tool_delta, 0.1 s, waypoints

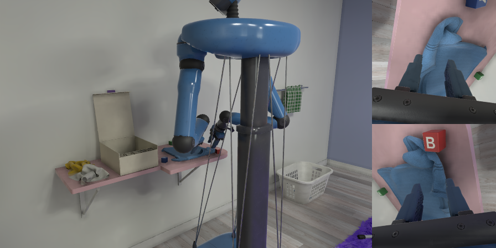R 159 476 1627, -32 85 41, 37 51 -77, 40. L 18 476 1519, -31 85 42, -65 -51 56, 40. Base. Camera 556, 0 21 98, 100 1 0

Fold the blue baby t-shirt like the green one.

R498492488495502501500 L499509488506501500500 B500500500
